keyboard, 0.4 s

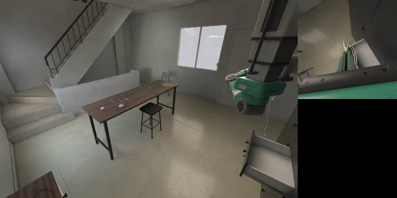R 1131 348 1054, 46 85 27, 51 0 -86, 3. Base. Camera 1864, 0 43 90, 100 1 0

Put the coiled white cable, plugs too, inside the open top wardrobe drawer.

> x3 B 22 -33 -4.0
